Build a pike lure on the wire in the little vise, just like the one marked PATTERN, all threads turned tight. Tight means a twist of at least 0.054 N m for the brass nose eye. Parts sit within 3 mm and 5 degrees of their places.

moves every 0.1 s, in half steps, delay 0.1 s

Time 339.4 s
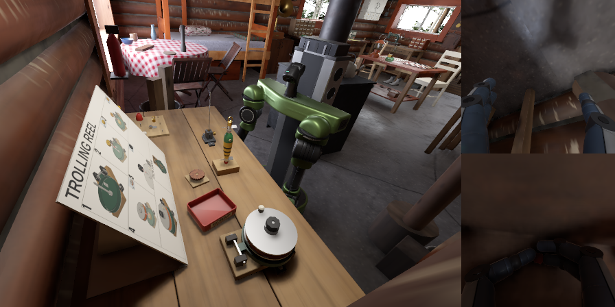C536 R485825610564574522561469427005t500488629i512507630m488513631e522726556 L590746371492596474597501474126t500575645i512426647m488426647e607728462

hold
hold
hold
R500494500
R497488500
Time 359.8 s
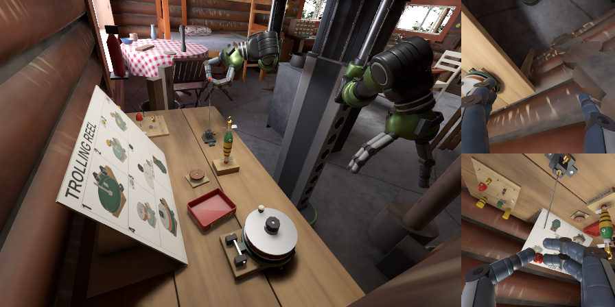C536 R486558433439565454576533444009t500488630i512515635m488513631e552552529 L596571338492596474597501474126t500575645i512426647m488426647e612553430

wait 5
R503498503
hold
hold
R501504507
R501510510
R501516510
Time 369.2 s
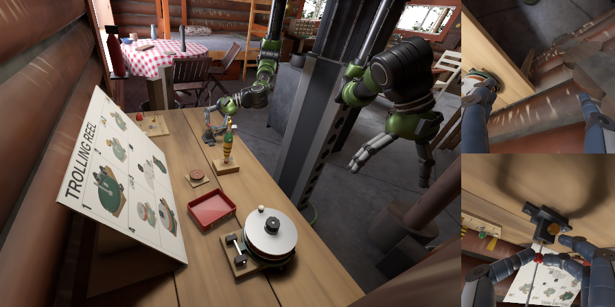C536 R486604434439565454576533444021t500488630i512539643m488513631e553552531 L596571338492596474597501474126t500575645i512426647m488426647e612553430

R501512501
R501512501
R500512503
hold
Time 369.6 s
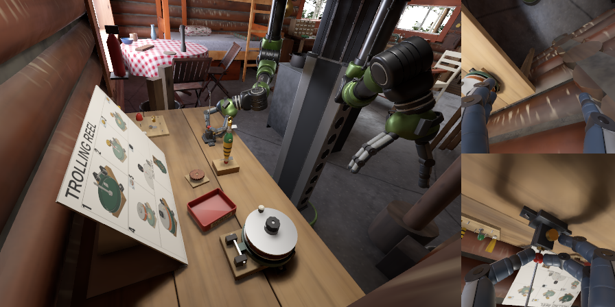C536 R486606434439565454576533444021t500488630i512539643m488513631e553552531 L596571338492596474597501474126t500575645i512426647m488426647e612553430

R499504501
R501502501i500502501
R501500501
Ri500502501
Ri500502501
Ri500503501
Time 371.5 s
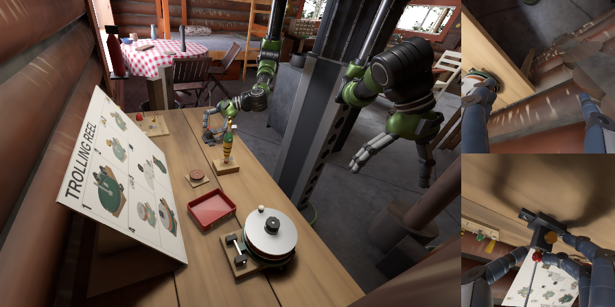C536 R486607434439565454577533445036t500475637i512546645m488511634e553552530 L596571338492596474597501474126t500575645i512426647m488426647e613553430

Rt500497502m500497501
Rt500497502i500501501
Rt500497502i500502501
hold
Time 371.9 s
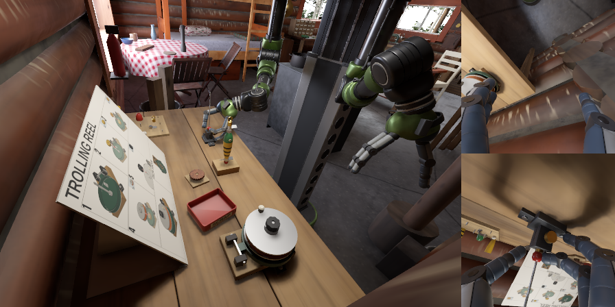C536 R486607434439564454577533445039t500473639i512547646m488510634e553552530 L596571338492596474597501474126t500575645i512426647m488426647e613553430

Ri500502501m500497501
R499500504i500502500
R504496504i500502500
R510490507i500503500
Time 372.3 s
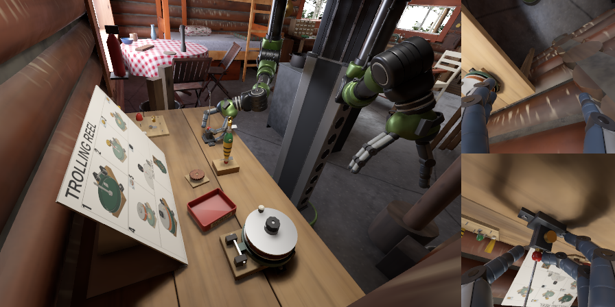C536 R486607434439564454577533445043t500470640i512550647m488510636e553552530 L596571338492596474597501474126t500575645i512426647m488426647e612553430

R517478509m500497501
R524466513
R531452517i500502501
R535446521t500498501m500497500
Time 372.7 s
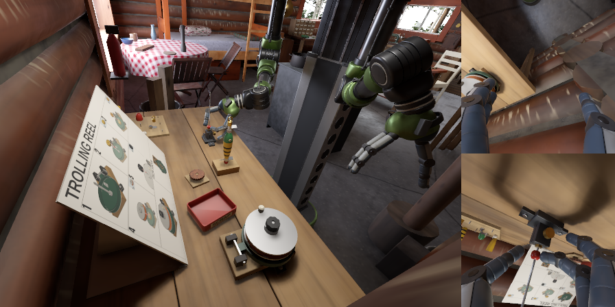C536 R489603435439565454576533444043t500470640i512552647m488508637e552551534 L596571338492596474596501474126t500575645i512426647m488426647e612553430

R535444524t500497502
R530450521i500502500m500497500
R521464516t500497501i500503500
R514476509t500497501m500497500
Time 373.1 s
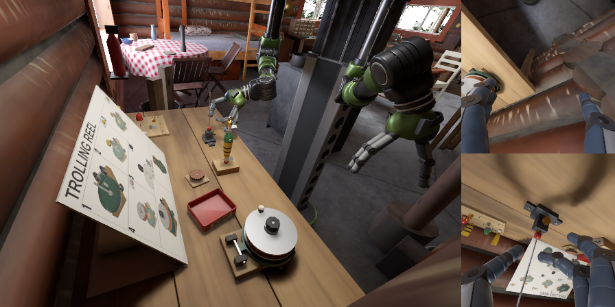C536 R495594439439565454576533444045t500468642i512554648m488505637e551550540 L596571338492596474597501474126t500575645i512426647m488426647e612553430

Rt500497501
Ri500502500m500497500
R501498501t500498501i500502500
Rt500498501i500502500m500497500
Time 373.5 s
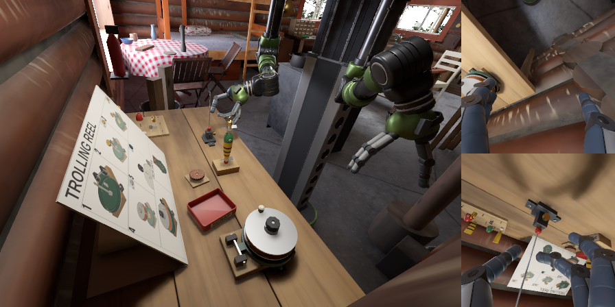C536 R496592439439565454576533444049t500464643i512558648m488502637e551550540 L596571338492596474597501474126t500575645i512426647m488426647e612553430

Rt500498501i500502500
R501498501t500496497i500501499m500506498
R503490503t500505486i500493499m500516494
R504480504t500506486m500516494
R510460507t500508489i500491499
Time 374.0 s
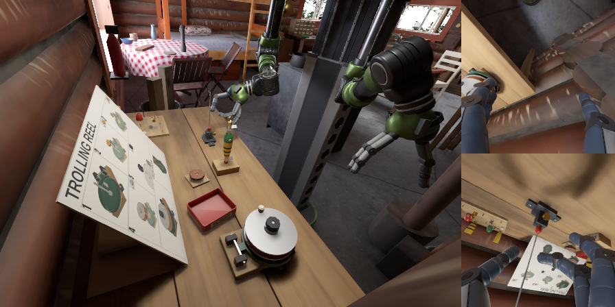C536 R496592440439565454576533444050t500465637i512555647m488508633e551550540 L596571338492596474597501474126t500575645i512426647m488426647e612553430

R513442513t500509496i500490499
R498434524501504496500t500509499i500489496
R473440538504508490500t500511500i500488491
R437458553507514482500t500505500i500487485
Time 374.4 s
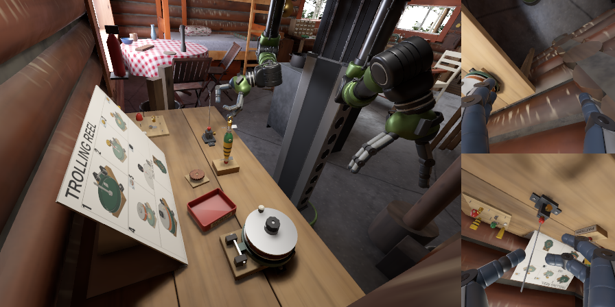C536 R496582443440566456576531444035t500477630i512540643m488517631e552549543 L596571338492596474597501474126t500575645i512426647m488426647e612553430

R411476563506518475500t500505500i500489487
R388492563506522472500i500490492
R377502557504522468500i500490497
R367510544502522467500i500489499
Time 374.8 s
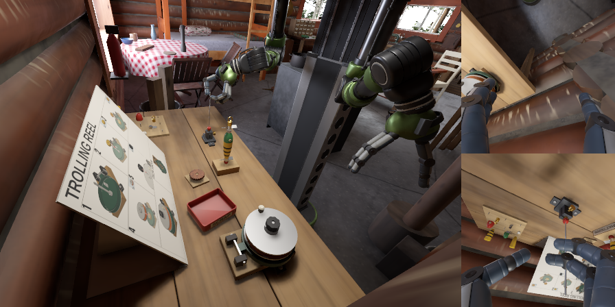C536 R479580453447577464574521436024t500481630i512527631m488517631e561550538 L596571338492596474597501474126t500575645i512426647m488426647e612553430

R361516533500522466500t500502499i500500499m500499499
R360526517497522469500t500504498i500500499m500497499
R359534505495522469500t500499500i500495500m500501500
R363542489492520472500t500501500i500496500m500499500
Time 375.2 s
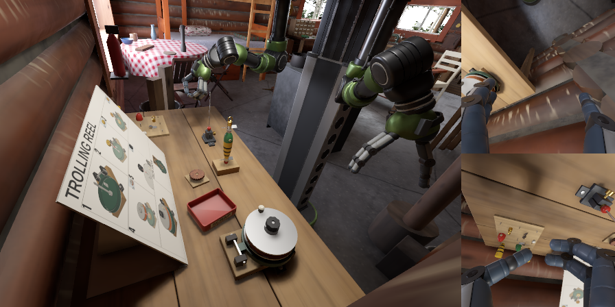C536 R456584457459586469569507428019t500484628i512523630m488516630e554553519 L596571338492596474597501474126t500575645i512426647m488426647e612553430

R367546477489520474500t500502499i500495499m500498499
R379548465487518479500t500499500i500497500m500501500
R390548457487516482500
R404546454487512484500i500498501
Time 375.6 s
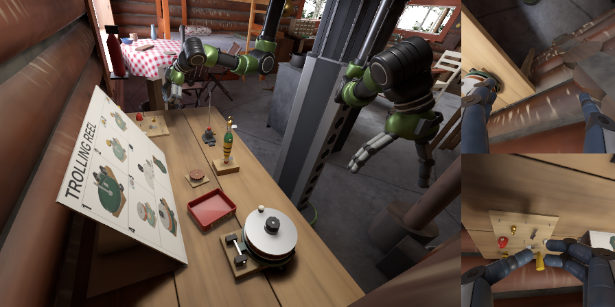C536 R435592451468589467561492421017t500483629i512518630m488516630e535552504 L596571338492596474596501474126t500575645i512426647m488426647e612553430

R418544454489510489500t500499501
R437544461490508493500
R455546471493506496500
R473542481494504497500
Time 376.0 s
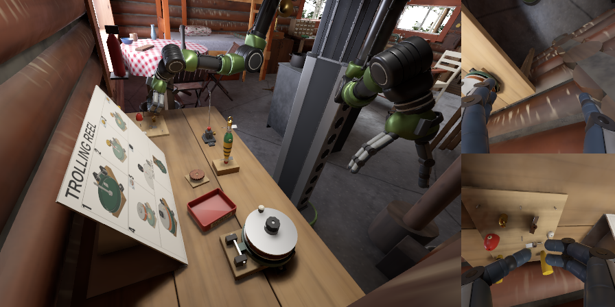C536 R423600444472589463556484419018t500482629i512517631m488517630e522548497 L596571338492596474596501474126t500575645i512426647m488426647e613553430

R487534493
R497522497
hold
hold
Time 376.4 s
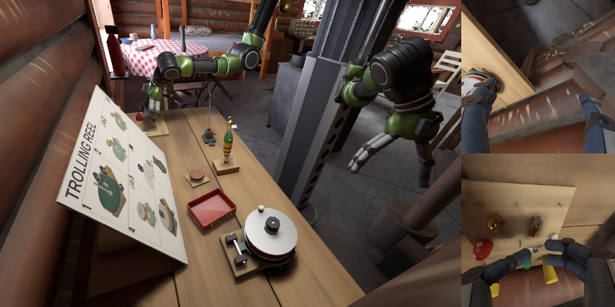C536 R421605443472588462555483418018t500482630i512517631m488517630e520547496 L596571338492596474597501474126t500575645i512426647m488426647e613553430

hold
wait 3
R503504500500502500500
R504512499
R504524499
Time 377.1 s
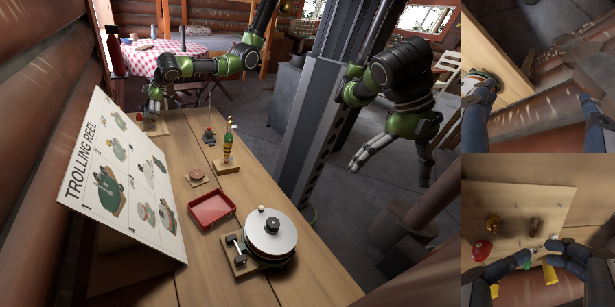C536 R422606443472588463555483418018t500482630i512517631m488517630e520547496 L596571338492596474597501474126t500575645i512426647m488426647e613553430

R503534500
R501540501
R501538501
R503530503
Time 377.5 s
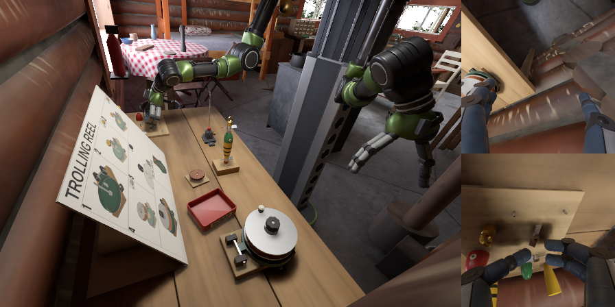C536 R422612442472588463554483418018t500482630i512517631m488517630e519547495 L596571338492596474597501474126t500575645i512426647m488426647e613553430

R503520503
hold
R501504501
hold
